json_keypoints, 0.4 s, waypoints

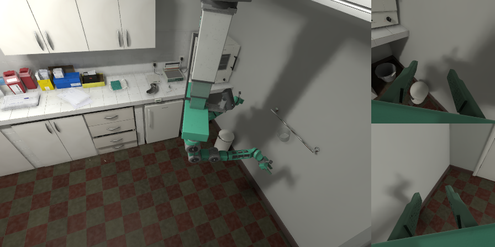R 759 -217 123, 76 -31 -58, -38 -93 0, 50. L 550 596 271, 46 77 -44, 86 -51 0, 63. Base. Camera -129 -1095 1512, 4 69 -72, 99 6 12
{"right": {"points": [668.3, -179.4, 192.3, 772.2, -184.3, 123.1, 745.8, -248.9, 123.2]}, "left": {"points": [495.3, 503.4, 324.5, 585.9, 574.5, 271.2, 514.8, 617.1, 271.5]}, "base": [0.0, 0.0, 0.000]}

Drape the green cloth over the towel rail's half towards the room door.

{"right": {"points": [667.4, -178.7, 191.9, 771.4, -183.3, 122.8, 745.1, -248.0, 122.8]}, "left": {"points": [495.0, 503.9, 324.7, 585.5, 575.2, 271.4, 514.3, 617.7, 271.8]}, "base": [-41.4, 32.4, 0.243]}
